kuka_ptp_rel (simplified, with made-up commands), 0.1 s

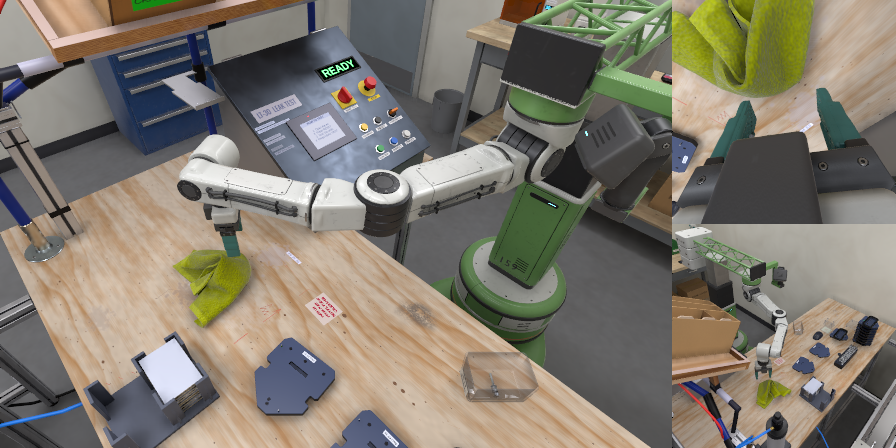R joints 9 91 88 50 -89 -92 -21, 841 -387 1023, 0 0 -100, -60 -80 0, 71. Torso joints 428. Camera 1117 239 1701, -50 -52 -70, -73 69 1

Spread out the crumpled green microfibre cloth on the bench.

PTP_REL {A1 0.23, A2 -0.76, A3 1.66, A4 -0.65, A5 -0.62, A6 1.74, A7 0.37}
SET_torso({t1 -1.5})
